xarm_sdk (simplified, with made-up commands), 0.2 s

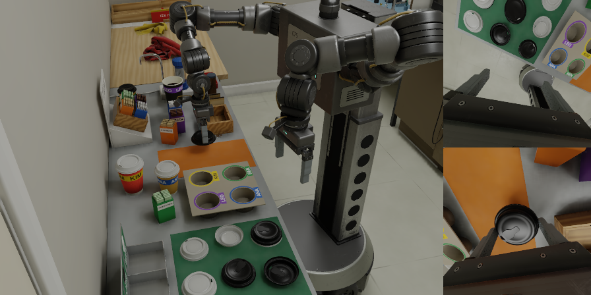R 469 -135 65, 3 13 -99, -22 -97 -14, 86. L 435 416 282, 0 0 -100, 0 -100 0, 110. Base. Camera 940 1158 955, -32 -76 -57, -91 41 -3
right.set_servo_cartesian([468.5, -134.5, 65.0, -172.2, 0.0, -12.9])
right.set_gripper_position(664)
left.set_servo_cartesian([434.8, 416.3, 281.9, 180.0, 0.0, 0.0])
left.set_gripper_position(850)
base.move(0.0, 0.0, 0.0)

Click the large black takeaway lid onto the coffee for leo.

right.set_servo_cartesian([465.3, -170.3, 94.8, -172.2, 0.1, -12.9])
right.set_gripper_position(649)
left.set_servo_cartesian([434.2, 415.8, 282.0, 180.0, -0.1, 0.0])
